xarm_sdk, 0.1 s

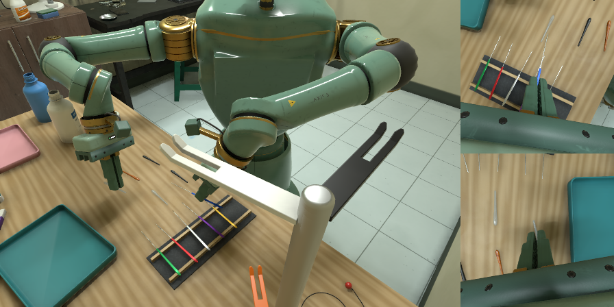R 552 -327 68, 34 11 -93, 87 -42 27, 4. L 581 -132 77, -4 -46 -89, -86 47 -20, 2. Camera 984 -57 534, -76 -3 -65, -4 100 0
right.set_servo_cartesian([552.0, -326.8, 68.4, 163.9, -13.8, 67.8])
right.set_gripper_position(28)
left.set_servo_cartesian([581.1, -131.9, 76.6, -167.3, -24.3, -124.1])
left.set_gripper_position(19)

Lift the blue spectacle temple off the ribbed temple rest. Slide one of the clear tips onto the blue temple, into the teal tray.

right.set_servo_cartesian([553.1, -306.7, 81.3, 152.8, -12.8, 73.2])
right.set_gripper_position(0)
left.set_servo_cartesian([592.5, -158.3, 86.7, -168.4, -24.7, -119.2])
left.set_gripper_position(0)
